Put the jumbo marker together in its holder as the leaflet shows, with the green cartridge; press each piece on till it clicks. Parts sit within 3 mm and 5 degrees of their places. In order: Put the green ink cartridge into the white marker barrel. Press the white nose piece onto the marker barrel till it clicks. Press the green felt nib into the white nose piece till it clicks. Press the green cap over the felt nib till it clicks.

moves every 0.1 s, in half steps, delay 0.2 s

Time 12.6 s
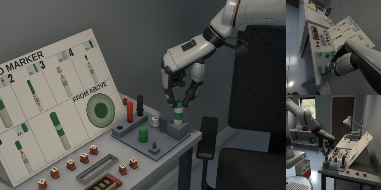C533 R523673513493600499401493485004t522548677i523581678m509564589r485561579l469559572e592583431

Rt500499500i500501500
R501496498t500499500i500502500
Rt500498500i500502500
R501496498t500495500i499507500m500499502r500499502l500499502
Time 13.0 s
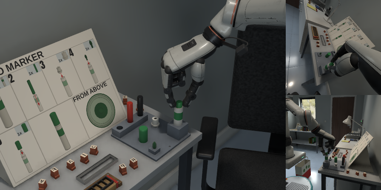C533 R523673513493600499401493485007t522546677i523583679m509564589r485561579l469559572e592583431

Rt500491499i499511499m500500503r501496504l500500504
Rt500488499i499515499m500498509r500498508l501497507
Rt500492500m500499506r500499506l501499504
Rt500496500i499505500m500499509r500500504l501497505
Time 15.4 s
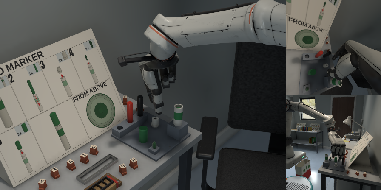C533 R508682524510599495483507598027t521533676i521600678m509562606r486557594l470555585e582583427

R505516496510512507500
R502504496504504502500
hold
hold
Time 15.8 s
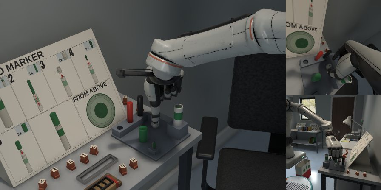C533 R508688524500600505501495600027t521533676i521600678m509562606r486557594l470555585e582583425

hold
R504510502
R505524503
R505530503500502500500
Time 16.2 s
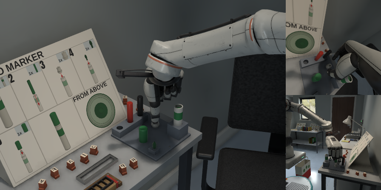C533 R508688524500600505501495600027t521533676i521600678m509562606r486557594l470555585e582583425

R504526500
R503518499
R501512498
R501506498
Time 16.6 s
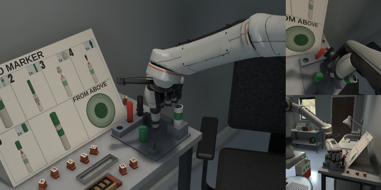C533 R508694525500600505501495600027t521533676i521600678m509562606r486557594l470555585e580584427

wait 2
Rt500503500i500498500
Rt500505500i500496500
Ri500496500
Rt500504500i500496500
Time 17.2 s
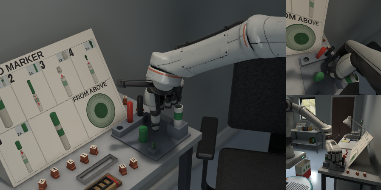C533 R508695524500600505501495600025t521534676i521600678m509562606r486557594l470555585e580584427

Rt500504500i500496500
Ri500495500
Rt500503500i500495500
Rt500504500i500495500
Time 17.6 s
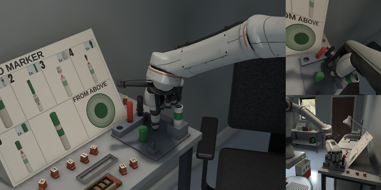C533 R508695524500600505501495600018t522540676i522595678m509562606r486557594l470555585e580584427

Ri500495500
Rt500504500i500495500
Rt500504500i500495500
Rt500504500i500495500
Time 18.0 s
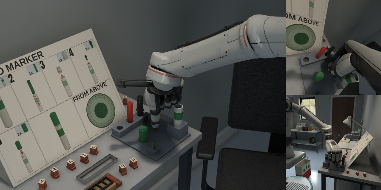C533 R508695524500600505501495600010t522544676i522589678m509562606r486557594l470555585e580584427

Rt499504500i500494500
Rt499500500i500498500
Rt500505499i501494498m500500498r500500499l500500499
Rt501510497i501490496m500499495r500500496l500500496
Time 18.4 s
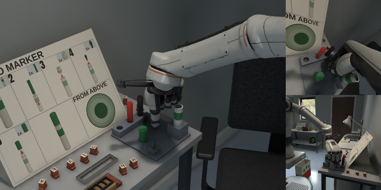C533 R508695524500600505501495600005t521547677i522585679m508562606r486557594l470555585e580584427

R502498501500498500500t502513496i502489496l501500496
R502484501497494496500m500500495r500500496l501501496
R500468500496490491500t501513496i502488496m500500495r500500496l501501496
R499456502488480484500r500500496
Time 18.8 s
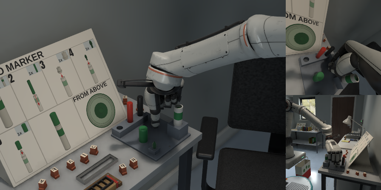C533 R508695525501600505500495600003t522548676i523583678m509561601r486557590l470555581e580584427

R498454504482472479500m500500496r500501496l500501497
R500452504477464479500m500500496r500501496l500501497
R502454501475462482500m500500496r500501496l500501497
R504452500473456488500m500500496r499501496l500501497
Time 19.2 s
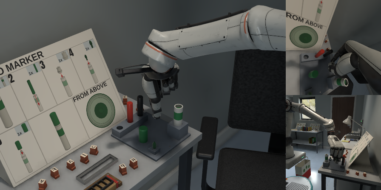C533 R508686525513599496484506599003t522548676i523583678m509562596r486558585l470557576e580584428

R505454498472454492500m500501496l500501498
R509454496474450497500r499502498l500501498
R513454493476446503500m500502498l500501499
R516456491478444507500
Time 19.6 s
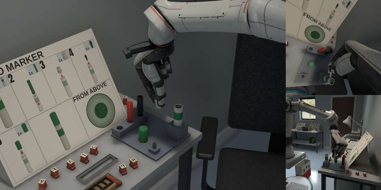C533 R509676523526595484454527585004t522548676i523583678m509563591r486558581l469558573e579585432

R520458488480442512500m500501499r500502499
R526462485483442518500
R534466480485440524500
R538474475488442527500
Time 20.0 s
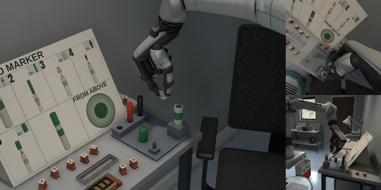C533 R513667521529594483422534552004t522548676i523583678m509564589r486561579l469559572e581586435

R541484474489442533500
R543500475490448535500
R538516480491454538500
R528526486492464532500
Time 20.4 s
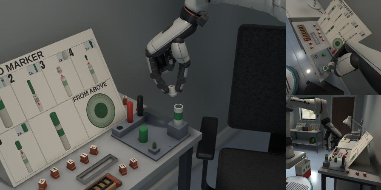C533 R519663516515598486402517510004t522548676i523583678m509564589r486561579l469559572e587585435

R515526492493478521500
R506520497494492511500
hold
hold
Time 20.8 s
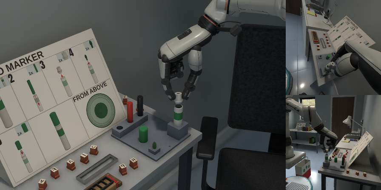C533 R523668514497599483401495486004t522548676i523583678m509564589r486561579l469559572e589586439

R503498499498500499500
hold
hold
hold
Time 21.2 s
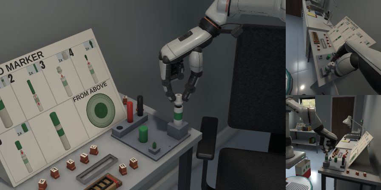C533 R523668514497598482401495487004t522548676i523583678m509564589r486561579l469559572e589586440

R501504498
R503510499
R504510497
R503504499
R500500500
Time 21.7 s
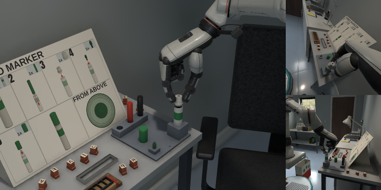C533 R523669514498598482401495487004t522548676i523583678m509564589r486561579l469559572e589586441

R501500503
R501500498506500501500
R503500495512500502500
R503498490515500501500
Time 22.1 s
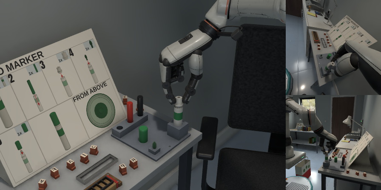C533 R523670514498598482401495487004t522548676i523583678m509564589r486561579l469559572e589586441

R503500490515500501500
R500502491517500502500
R500504491517500502500
hold
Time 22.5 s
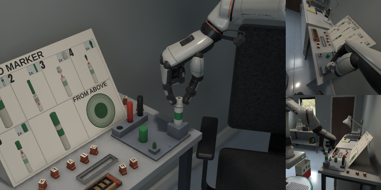C533 R524671514496600492401495486004t522548676i523583678m509564589r486561579l469559572e591584435

hold
hold
R501506498
R501512498
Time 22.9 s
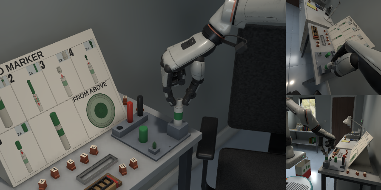C533 R524672513495600499401495486004t522548676i523583678m509564589r486561579l469559572e592583430

R501516498
R503520499
R503524499
R503524499
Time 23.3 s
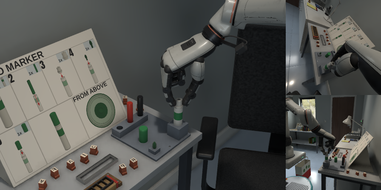C533 R523672513495600499401495486004t522549676i523583678m509564589r486561579l469559572e592582431

R501524498
hold
hold
hold
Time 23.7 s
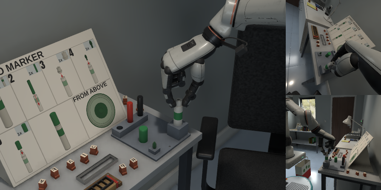C533 R524673513495600500401495486004t521549676i523583678m509564589r486561579l469559572e592583431

R503516499t501506499i501494499
R503510499t499500500i500499500
R502504501t500499500i500501500
R500500500t500498500i500501500
R500498500t500498500i499502500
Rt500497500i499503500
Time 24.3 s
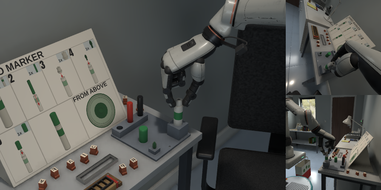C533 R524673513495600499401495486006t521548676i523585678m509564589r486561579l469559572e592583431

Rt500490500i499511499m500497504r500498505l501498504
Rt500486501i499514500m500499505
R501498498t500490501m500499510r500497509l501497508
Ri500504500m500501507r500499506l500499505
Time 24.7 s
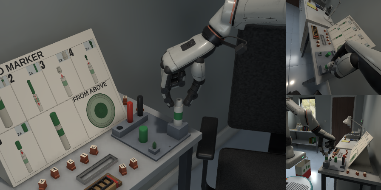C533 R524673513495600499401495486016t521540676i522593678m509562592r486560582l469558574e592583431

Rm500500504r500500505l500500504
R501490498m500500503r500500503l501500502
R501476498m500500503r500500503l501500502
R497466494m500500503r500500503l501500502
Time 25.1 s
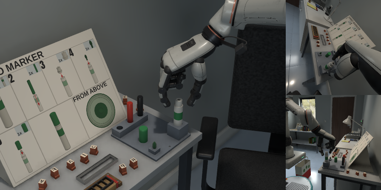C533 R524672513495600499401495486027t521533677i522600678m509563599r486558590l469556581e592583431

R491460488m500500503r500499502l500500502
R484466480
R476476473m500500503r500499501l500499501
R469492465
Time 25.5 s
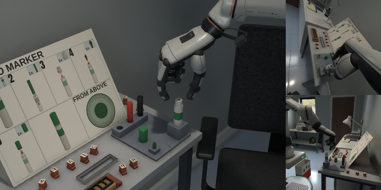C533 R522665511495600499401495486027t521533677i522600678m509562603r486557593l470556584e593582429

R461510459
R458528452
R456546451
R460558456
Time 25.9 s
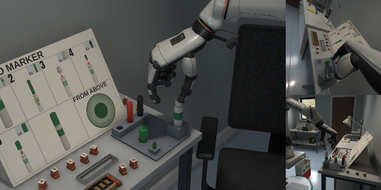C533 R515665504496600499401496486027t521533677i522600678m509562605r486557594l469555584e593581424

R469562465501500503500
R481556476
R488550484
R495542493
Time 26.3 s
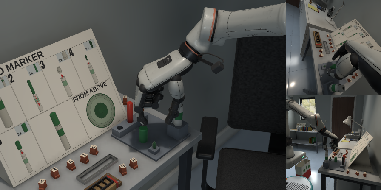C533 R507678495496600499401496486027t521533677i522600678m509562606r486557594l469555584e592581422

R500532496
R501518498
hold
hold
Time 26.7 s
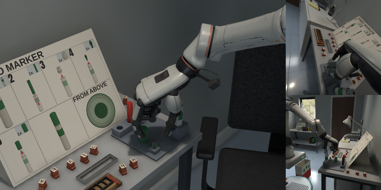C533 R506686493495600499401495486027t521533677i522600678m509562606r486557594l469555584e590581425

hold
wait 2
R501510498
R501520498
R500526500
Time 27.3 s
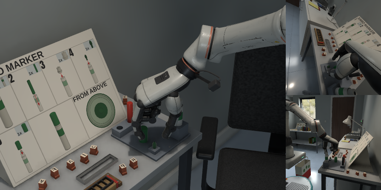C533 R506687493495600499401495486027t521533677i522600678m509562606r486557594l469555584e590581425

R502522501
R503518499
R503512499
hold
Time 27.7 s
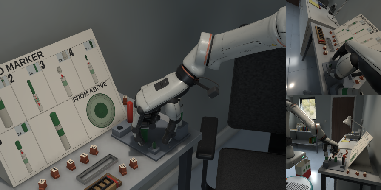C533 R506692493495600499401495486027t521533677i522600678m509562606r486557594l469555584e589582427

hold
hold
Rt501506500i500496500
hold
Rt500505500
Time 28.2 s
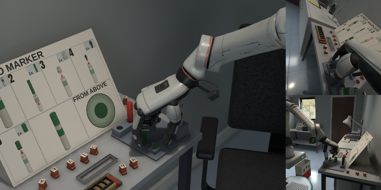C533 R506693493495600499401495486027t521533677i522600678m509562606r486557594l469555584e589582427

Rt500505500i500496500
Rt500505500
Rt500505500i500496500
Rt500504500i500496500
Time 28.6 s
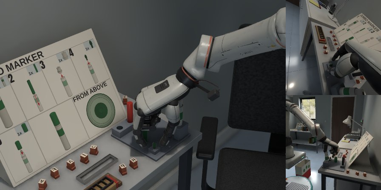C533 R506693493495600499401495486016t522541677i522595678m509562606r486557594l469555584e589582427

Rt500504500i500496500
Rt500505500i500496500
Rt500505500i500496500
Rt499505500i500496500
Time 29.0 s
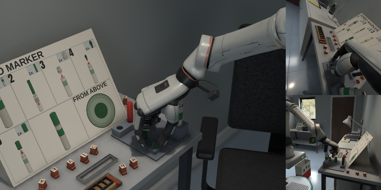C533 R506693493495600499401495486009t522547677i522590678m509562606r486557594l469555584e589582427

Rt499505500i500496500
Rt499505500i500495500
Rt500500499i500495500
Rt500499499i500495500
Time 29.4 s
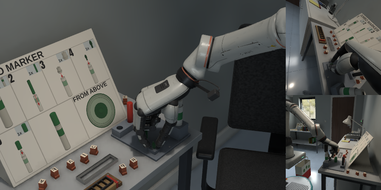C533 R506693493495600499401495486001t521552677i522585678m509562606r486557594l469555584e589582427

Rt500502499i500499500
Rt501508498i501496498m500500499r500500499
Rt501513497i501492497m500499495r500500496l501501497
Rt501515496i502489496l501501496
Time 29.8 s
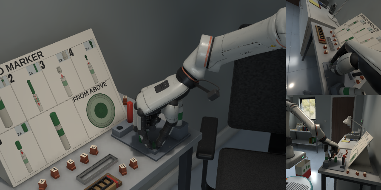C533 R506693493495600499401495486000t521552677i522582678m509562606r486557594l469555584e589582427

Rm500500495r500500496
R499492497t501513496m500500495r500500496l501501496
R498476499r500500496
R500458500497500501500m500500496r500501496l501501497
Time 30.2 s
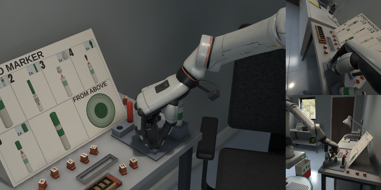C533 R506693493495600499401495486000t521554677i523581678m509562599r486557588l470556580e589582427

R504442505494500499500m500500496r500501496l500501497
R510434515488500498500
R520426527481500497500m500500496r499501496l500501497
R528426540479500498500
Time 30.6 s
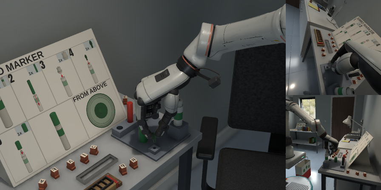C533 R506683494495600496401495486000t521554676i523581678m509562594r486558584l470558576e590582425

R538430552477500497500m500501497r500501497l500501498
R542440557477500497500t502512496m500501497r500502498
R542452557478500495500
R541464551480498496500
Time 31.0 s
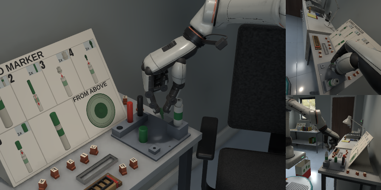C533 R512668502497598482401494487000t521554676i523581678m510563591r486558580l469559573e589583432

R536474547483498498500m500501500r499502499
R531484539488500498500
R523496528490500497500
R515506515
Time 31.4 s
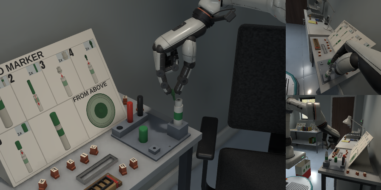C533 R520660513498595469401494487000t521555676i523581678m510564589r486561579l469559573e587588445

R508512506496500498500
R504508502t502508498i501492498l500500499
R501504498t501505499i500495499l501500500
Rm499499502r500500501l501500501
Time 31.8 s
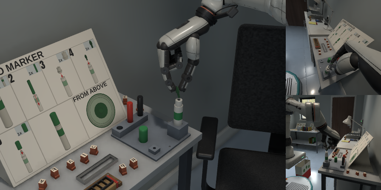C533 R523661516500594465401495487000t521555676i523581678m510564589r485561579l469559573e587591450

Rt501505499r500499502l501499502
Rm500499502r500499502
hold
hold
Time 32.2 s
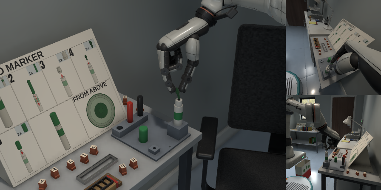C533 R522662516500594465401495487000t522554677i522582678m509563591r486560581l469559574e586591451

R509498500501506512500
R515498501500512521500
R518498501500516525500i501494498m500500501
R514500499498514524500
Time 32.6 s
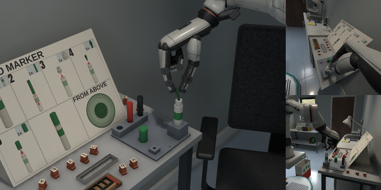C533 R523662516494594466401490490000t522554677i522582678m510563591r486560582l469558574e587591450

R508502498499508515500t501506498i501493498m500501500
R503504499t501505498i501495498
R499504497
R501504498m499500501
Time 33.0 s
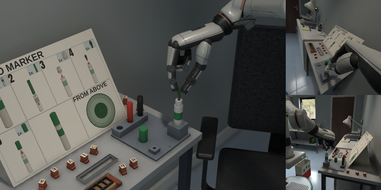C533 R524662516478591466403476498000t522554677i523582678m510563591r486560582l469558574e592588447

R500502500t500505499
R502500501502500501500
R502498496512500502500
R502496488523498503500
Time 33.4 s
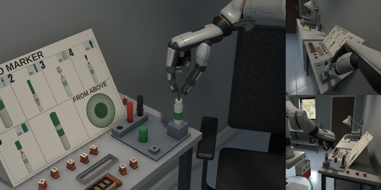C533 R524663516478591466403476498000t522554677i523582678m509563592r486560582l469558574e591589447

R503496481529496504500t501506498i501494498
R503500481531496505500t500505499i500495499
R503502481532496504500r500500501l501500501
R503504481530498503500
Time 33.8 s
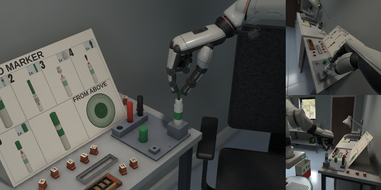C533 R525663515476595481404474492000t522554677i523582678m509563592r486560582l469558574e593585440

R502502488520498501500t501505498i501493498
Ri501494498r500500499l500500499
hold
Rl501500500
